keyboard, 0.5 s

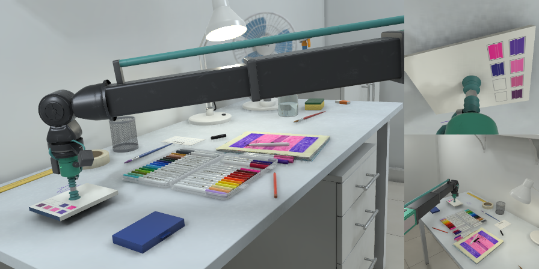R -294 322 818, 0 100 0, -59 0 -81, 0. Camera 346, -2 24 97, 100 8 0

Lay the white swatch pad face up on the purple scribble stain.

> r25
